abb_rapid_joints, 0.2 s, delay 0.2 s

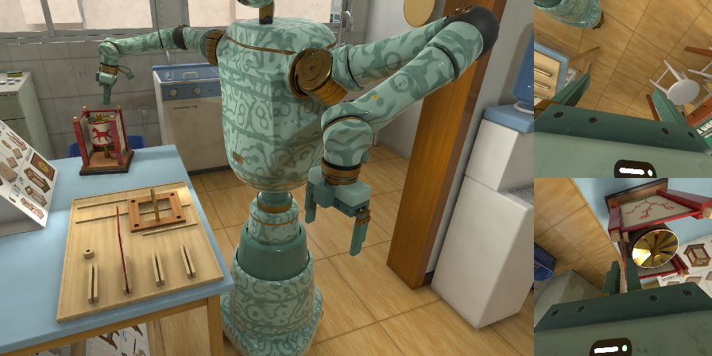R joints 92 97 -97 75 -111 78 163, 338 -714 260, 23 -12 -97, 46 89 0, 12. L joints 38 121 -56 130 120 -70 34, 239 485 290, 1 -1 -100, -1 100 -1, 110. Torso joints 389. Base. Camera 680 865 717, -52 -70 -48, -81 59 2
T_ROB_R: MoveAbsJ [92.1,97.5,-97.0,75.5,-110.6,77.8,163.3], vmax, fine, tool0;
T_ROB_R: g_MoveTo 11.7;
T_ROB_L: MoveAbsJ [38.4,121.4,-56.1,129.6,120.3,-70.3,33.7], vmax, fine, tool0;
T_ROB_L: g_MoveTo 110.0;
Set_torso [388.5];
Set_base [0.0,0.0,0.0];

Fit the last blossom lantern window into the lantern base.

T_ROB_R: MoveAbsJ [97.8,98.0,-92.5,76.0,-118.5,90.2,158.6], vmax, fine, tool0;
T_ROB_L: MoveAbsJ [38.4,121.4,-56.1,129.6,120.3,-70.4,33.8], vmax, fine, tool0;
Set_base [0.0,0.1,0.0];
